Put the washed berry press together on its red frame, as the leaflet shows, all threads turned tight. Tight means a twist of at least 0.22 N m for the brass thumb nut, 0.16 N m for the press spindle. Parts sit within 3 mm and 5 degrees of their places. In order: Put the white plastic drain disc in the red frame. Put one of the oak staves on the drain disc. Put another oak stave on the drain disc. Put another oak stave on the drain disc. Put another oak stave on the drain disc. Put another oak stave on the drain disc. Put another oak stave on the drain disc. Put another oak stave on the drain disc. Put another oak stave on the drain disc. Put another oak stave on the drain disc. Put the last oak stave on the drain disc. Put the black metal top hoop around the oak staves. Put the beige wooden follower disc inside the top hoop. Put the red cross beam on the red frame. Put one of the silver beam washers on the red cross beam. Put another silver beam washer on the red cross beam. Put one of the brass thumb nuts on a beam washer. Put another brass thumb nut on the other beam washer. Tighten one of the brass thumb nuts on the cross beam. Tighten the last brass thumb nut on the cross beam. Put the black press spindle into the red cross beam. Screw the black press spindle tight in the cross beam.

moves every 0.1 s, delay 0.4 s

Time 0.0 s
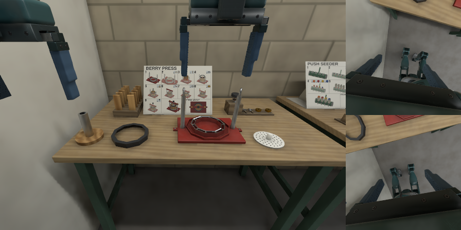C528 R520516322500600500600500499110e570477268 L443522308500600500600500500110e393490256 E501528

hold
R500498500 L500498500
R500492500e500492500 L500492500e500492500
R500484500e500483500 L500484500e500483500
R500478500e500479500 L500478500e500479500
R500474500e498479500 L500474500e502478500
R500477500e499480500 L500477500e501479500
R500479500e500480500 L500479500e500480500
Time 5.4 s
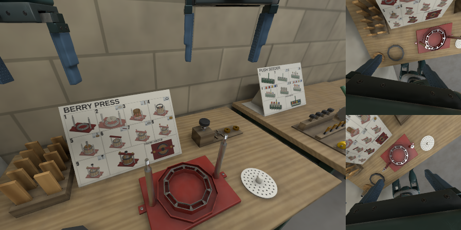C534 R522513322500600500600500496110e571475267 L445520310500600500600500497110e394487260 E502534

hold
hold
hold
R506510501500504500460e510504502 L492508506e493511507
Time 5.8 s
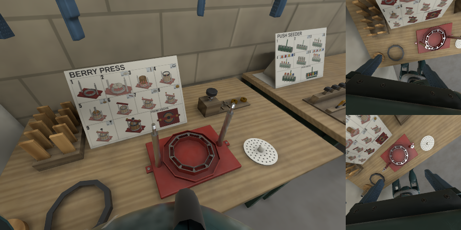C543 R526510323500600500600500493110e573471266 L448516313500600500600500493110e395484265 E505543

R513522503500508500460e521509506 L483517514e487519511
R521534506500512500460e530514508 L474526522
R526543506500516500460e535518509 L468532527
R529548506500518500460e535520507 L464536530
R530549507500519500468e533522506 L463538532
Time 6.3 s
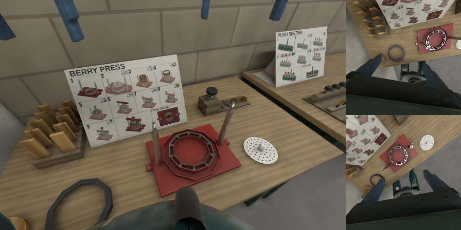C543 R528513323500600500599500488099e574472266 L446519315500600500600500493110e394486267 E505543

R531550507500519500500e531523505 L462538531
R531551506500518500500e529525505 L463537531
R531550506500518500500e528527505 L465535530501500500500e492522509
R531550507500519500500e528531505 L468532526e493522509
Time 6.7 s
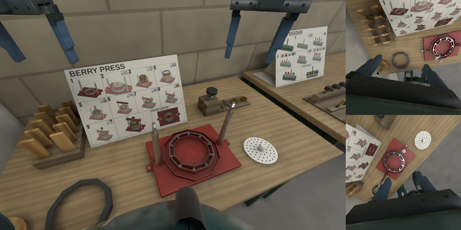C543 R540532326500600500593500464063e589480270 L431533327500600499600500493110e387496270 E505543

R530550507500519500500e526533505 L476524520e497515507
R531550506500519500500e523533503 L485514513
R531550506500519500500e522535502 L493506506
R531550506501518500500e520535500
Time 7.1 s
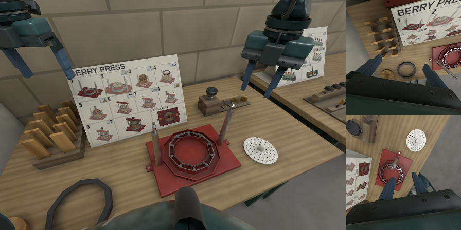C543 R553555329500600500579500439045e602491272 L415550340500600499600500493110e382505273 E505543

R531550506501518499500e517535500
R530550506500519499500
R528546507500518500500e510529500
R526541506500515500500e509526498
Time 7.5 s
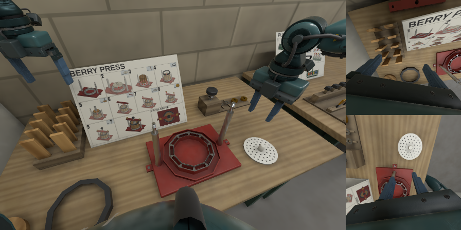C543 R567578332499600500558500418045e613506274 L409556345500600500600500493110e381510276 E505543

R519530504501511500500e505517499
R512519502501507500500e503510499
R506509501
R502502500500501500500
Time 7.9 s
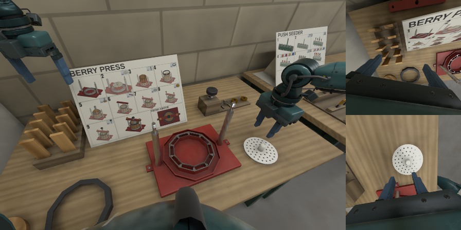C543 R580599334500600499533499406045e619521274 L409556345500600500600500493110e381509275 E505543

R500500500
hold
R499501499
R499506493
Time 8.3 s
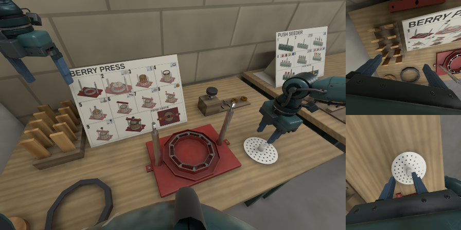C543 R585607335500600500525500403045e620526274 L409555345500600500600500493110e381509275 E505543

R499512487
R499518488
R500522493e503515499
R500521497e502515500
R500516499
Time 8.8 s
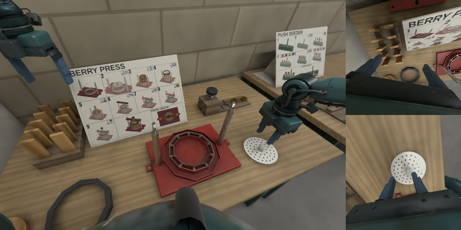C543 R585608334500600500524500403045e621526273 L409556345500600500600500493110e381509275 E505543

R500508500
hold
R500501500
hold
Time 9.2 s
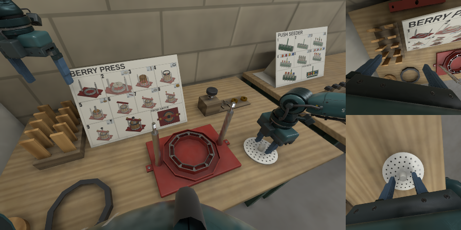C543 R584616330500600500524500403045e622531272 L409556345500600500600500493110e381509275 E505543

hold
hold
R500500500500500500464
hold
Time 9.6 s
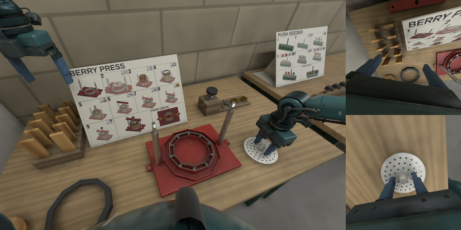C543 R584618330500600500524500403045e622532273 L409555345500600500600500493110e381509275 E505543

hold
hold
hold
hold
R499493500
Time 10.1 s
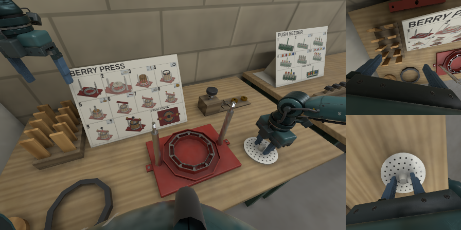C543 R584618330500600500524500403032e622532273 L409555345500600500600500493110e381509275 E505543

R498480499
R491470491500501500500 L500500500
R477467479500503500500
R464472471500504500500
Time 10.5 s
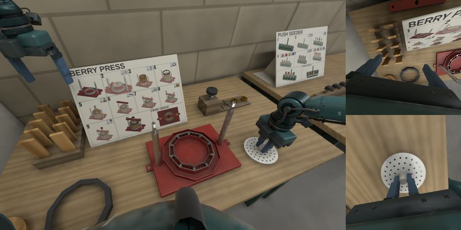C543 R584618330500600500524500403020e622532273 L409555345500600500600500493110e381509275 E505543

R454483467500505500500
R447490470500506500500e487488517
R442491478500507500500e477485529
R439491489500507501500e468487537
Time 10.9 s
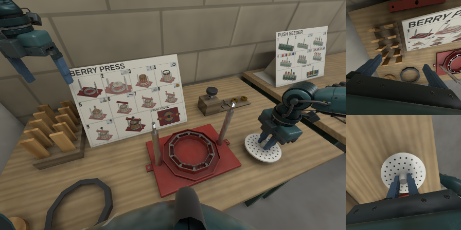C543 R579607326500600500522500403020e624528269 L409555345500600500600500493110e381509275 E505543

R438491500500506501500e459490541
R439491512500506501500e452492541
R442491523500507500500e450495537
R448496528500506500500e451499531
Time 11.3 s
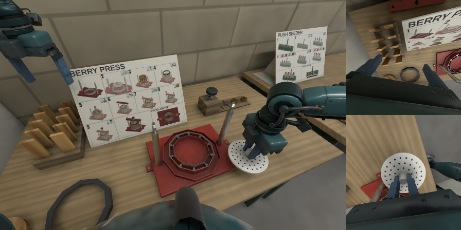C543 R557601313500600501513501401020e618523276 L409556345500600500600500493110e381509276 E505543

R455503528501504501500
R468511522501503501500
R486517511
R497516504
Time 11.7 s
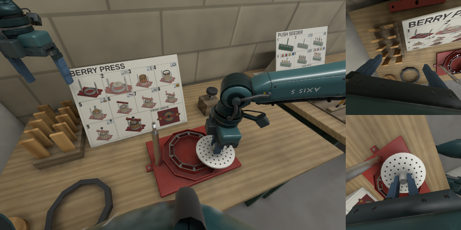C543 R530597317500600500503500400020e598519294 L409555345500600500600500493110e381509275 E505543

hold
hold
R501500500
hold
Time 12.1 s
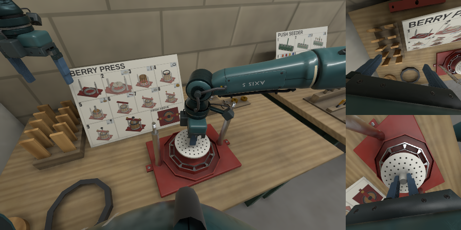C543 R516602326500600500499500400020e583523302 L409555345500600500600500493110e381509275 E505543

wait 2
R500502500
R500504499
R500505499
R500505499499500500500
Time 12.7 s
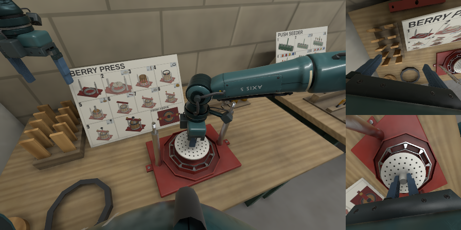C543 R516604326500600501499501400020e583524302 L409555345500600500600500493110e381509276 E505543

R499505498
R499505498
R500504499
R500504500
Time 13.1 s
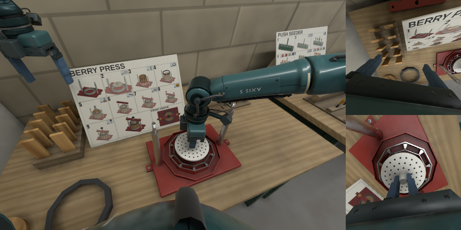C543 R516605326500600501499501400020e583525302 L409555345500600500600500493110e381509276 E505543

R500504500
R500505500
R500505500
R500505500
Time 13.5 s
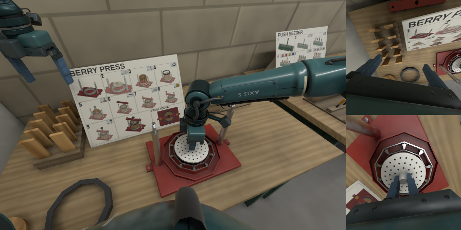C543 R516608325500600500499500400020e583526302 L409555345500600500600500493110e381509276 E505543

R500505500
R500506500
R500506500
R500505500
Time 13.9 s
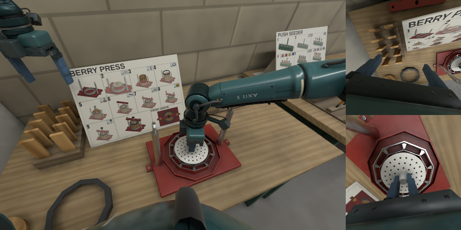C543 R516610325500600500499500400020e582527303 L409555345500600500600500493110e381509275 E505543

R500505500
R500505500
R500505500
R500504500
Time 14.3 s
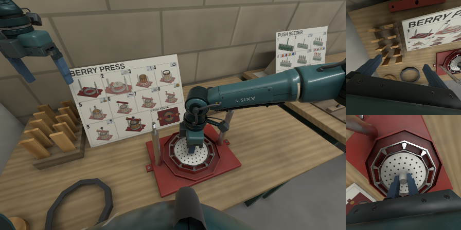C543 R516613325500600500499500400020e582529303 L409555345500600500600500493110e381509275 E505543

R500500500
hold
hold
hold
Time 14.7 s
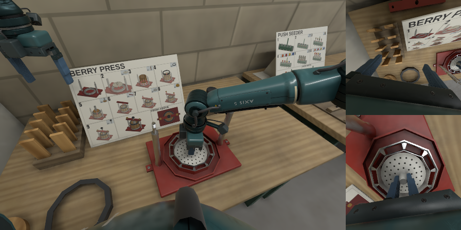C543 R515615325500600500499500400020e582530303 L409555345500600500600500493110e381509276 E505543

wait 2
R500500500500500500513 L498507497499508500460
R500498500 L496516493497518501460
R500487500 L494525490495528502460
R501472500 L492531487494535503460
R508457500500501500500 L490534485494539503460
R516447500500502500500 L490535485494540504460
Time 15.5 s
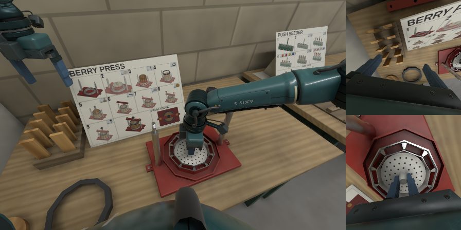C543 R515615325500600500499500400020e582530303 L408558344500600499599500484105e381510275 E505543

R523443500500502500500 L491533487495538505460
R526443500500502500500 L491529489496534506462
R527442500499503500500e522474478 L493522492497525504500
R528443499499503500500e520475477 L496514495499516503500e495512497
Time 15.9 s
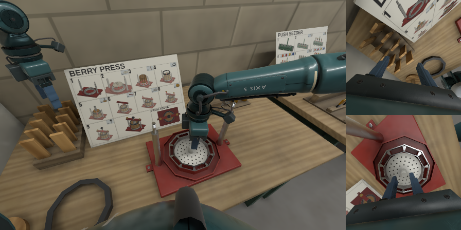C543 R518600325500600500497500400033e585524301 L405572338493599492576500435069e378516274 E505543

R534450500500503500500 L498506497500508502500
R542461500500504499500
R553477500499505499500
R561490501499506500500
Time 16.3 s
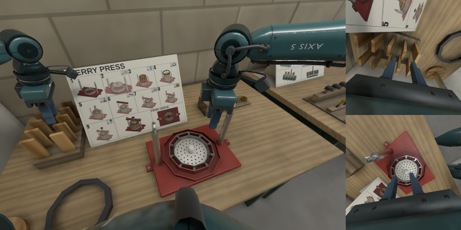C543 R530574325499600500493500400033e596512292 L401583334482598492540500408033e375522273 E505543

R564496501500506500500e532510468
R564497500500506499500e528510468 L500500500
R564496500500506499500e524512470
R565496501500506499500e520513473
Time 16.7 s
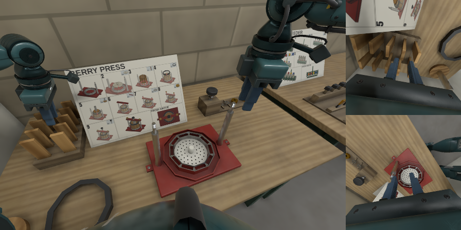C543 R550560326499600500487500401033e608509281 L401584333480598493535500407027e375524272 E505543

R565496501499506499500e516511476
R564496501499506500500
R564496501500506500500
R564497501500506499500
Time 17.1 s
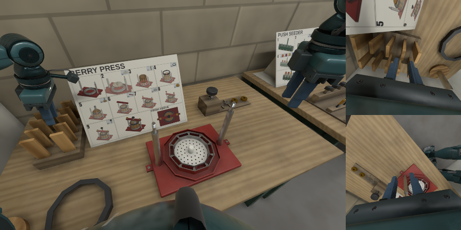C543 R579557326499600501478500402033e621514266 L401584333480598493536500407027e375524272 E505543

R561497501500506499500
R555497501500506499500
R541497501500504499500
R527498501500502499500e499497499
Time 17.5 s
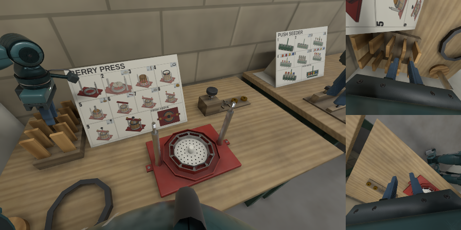C543 R608556326499600500469499405033e628519257 L401584333480598493536500407027e375524272 E505543

R513499501
hold
hold
hold
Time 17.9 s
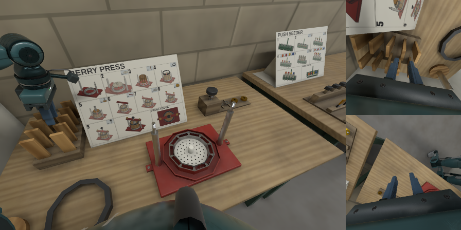C543 R629554326499600500462499407033e629521254 L401584333480598493536500407027e374524272 E505543

hold
L500508502500501500500
L500516504
L500521503
L501523502500501499500
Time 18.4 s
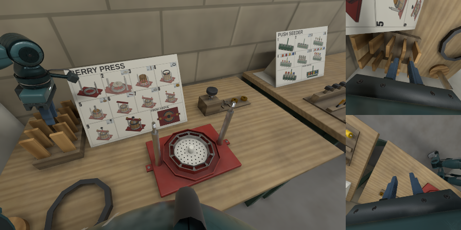C543 R631554326499600500462500407033e629520254 L401584333480598493536500407027e375524272 E505543

L501519501
L500514500500500500500
L500507500
L500502500
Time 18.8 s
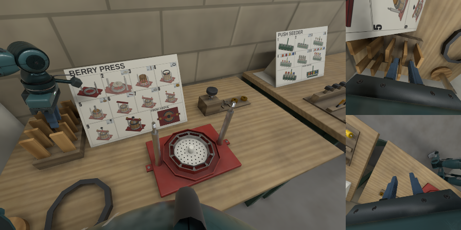C543 R631554326499600500462500408033e629520254 L401590334480598493535500406027e375525273 E505543

hold
hold
L500500500500500500473
hold
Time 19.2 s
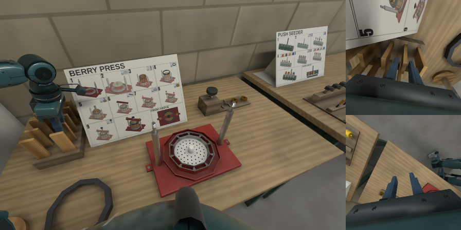C543 R631554326500600500462500407033e629520254 L401596334481598493534500406027e375527274 E505543

hold
hold
hold
hold
L500493500
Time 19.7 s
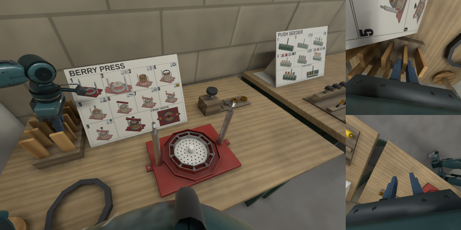C543 R631554326499600500462500408033e629520254 L401596334481598493534500406010e375527274 E505543

L500481500
L501467500500501500500
L503454500500502500500
L508446499500503500500
L513443498500505501500
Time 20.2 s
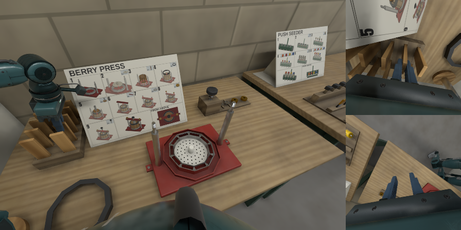C543 R631554326500600500462500408033e629520254 L401595334481598493534500406009e375527274 E505543

L523450498499510501500
L537463497499515501500
L548481496500519501500e516482517
L555498496500522501500e519484520
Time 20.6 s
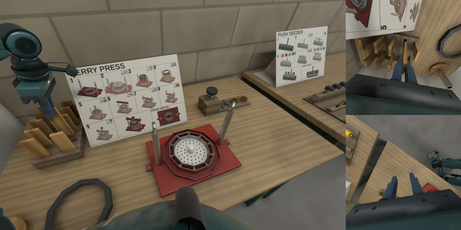C543 R631554326500600500462500408033e629520254 L403576334481598494532500405009e375523273 E505543

L558508496499524500500e522487523
L559510496499525500500e525489525
L560510496500524500500e529490527
L560510496501524500500e533491527
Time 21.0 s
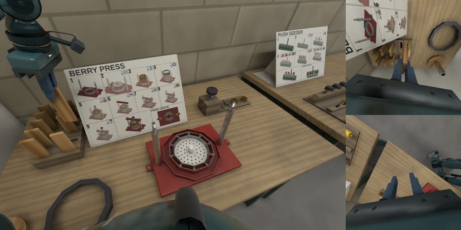C543 R631554326500600500462500407033e629520254 L418559333478598498510500401009e381515279 E505543

L560510497501525500500e537493527
L560511497500524500500e540494526
L560510496500524500500e543495524
L561510496500525500500e545498522
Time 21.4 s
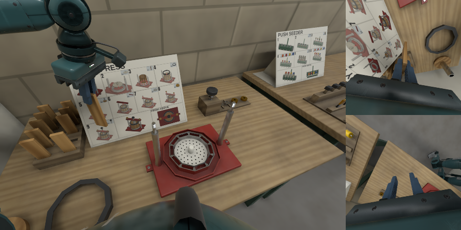C543 R631554326500600500462500407033e629520254 L445563331477597506473499404009e392510290 E505543

L561510497501524500500e547501520
L561510497501524500500e548503517
L561510496501525500500e549504513
L561510496501525499500e549507510
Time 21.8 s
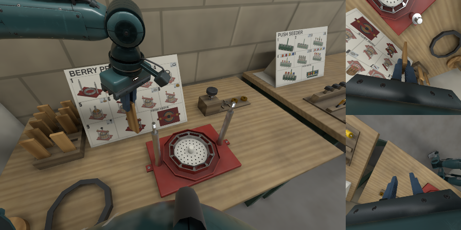C543 R631554326500600500462500408033e629520254 L471567329480597514440499420009e410506301 E505543

L562510497501524499500e549509507
L562510497501524500500e550509503
L558512497501523500500e546511500
L551515497501520499500e539513499
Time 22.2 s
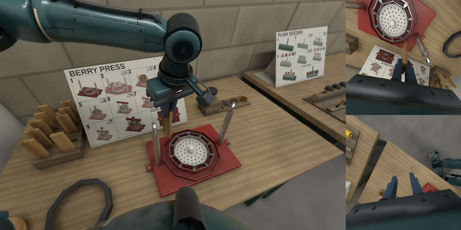C543 R631554326500600500462500408033e629520254 L498572328486597521414499448009e432507309 E505543

L536517498501514499500
R500500500 L516519500501507499500
L504515502
L499507502
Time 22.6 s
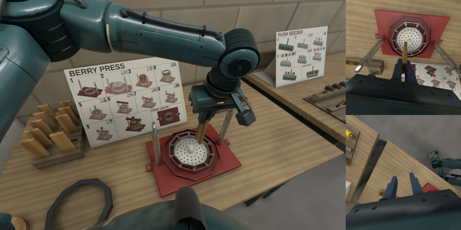C543 R631554326500600500462500408033e629520254 L525576326494596526402498482009e454511311 E505543

hold
hold
L500500500
L500501500
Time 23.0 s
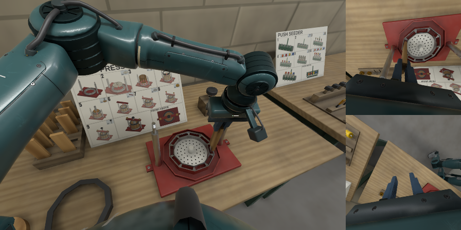C543 R631554326500600500462500407033e629520254 L535584325498596527400500496009e462517311 E505543

L500503501
L500505501
L499506501
L499506501
L499505501500500499500
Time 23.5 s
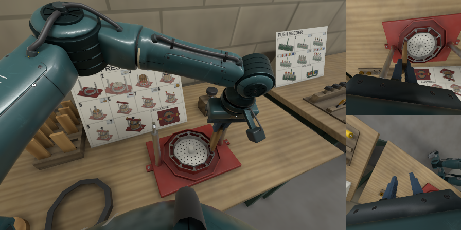C543 R631554326499600500462500408033e629520254 L535585325499596527400500496009e462517311 E505543

L500505501
L500505500
L500503499
L500501498
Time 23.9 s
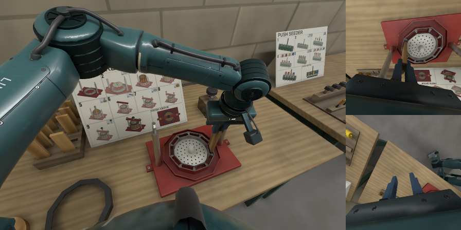C543 R631554326499600500462500408033e629520254 L534587326499596527400500496009e462518312 E505543

L500502499498500500500
L500503501497500500500
L500504502497500500500
L500505502496500500500
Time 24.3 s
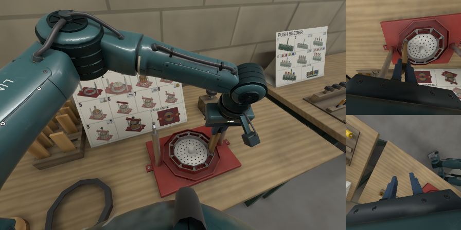C543 R631554326499600500462500408033e629520254 L534589326499596527400501496009e461519312 E505543

L500505502
L500504502497500500500
L500504502
L500505501
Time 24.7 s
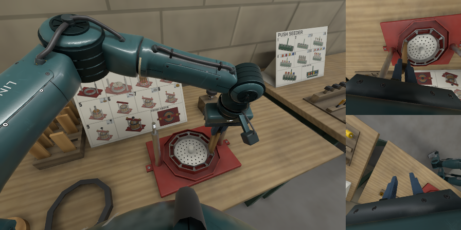C543 R631554326499600500462500408033e629520254 L534590326499597524400500496009e461521312 E505543

L500506500
L500504500
L500502500
hold
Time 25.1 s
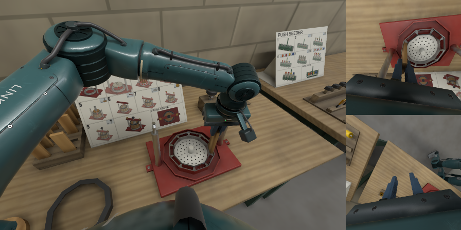C543 R631554326499600500462500408033e629520254 L534593327499598520400500496009e461523313 E505543

hold
L500500500500500500518
hold
hold
